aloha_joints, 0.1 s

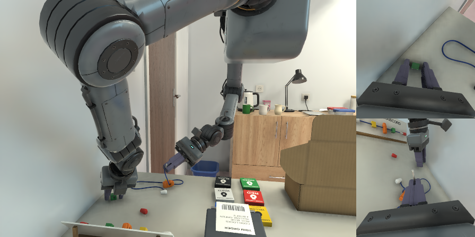R joints -3 41 -79 111 33 -10 154, 267 -8 72, 66 62 -41, 71 -36 61, 3. L joints 57 44 -116 102 -2 -26 -120, 413 108 21, 40 -44 -80, -83 -54 -12, 32. Torso joints 537. Base. Camera 104 740 380, 17 -97 -18, -99 -17 0
[0.999, 0.774, -2.021, 1.782, -0.041, -0.454, -2.095, 0.34, -0.057, 0.711, -1.376, 1.934, 0.575, -0.183, 2.685, 0.04, 0.537, 0.000, 0.000, 0.000]

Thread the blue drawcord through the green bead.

[0.999, 0.774, -2.021, 1.782, -0.041, -0.454, -2.095, 0.00, -0.057, 0.711, -1.376, 1.934, 0.575, -0.183, 2.685, 0.00, 0.537, 0.000, 0.000, 0.000]
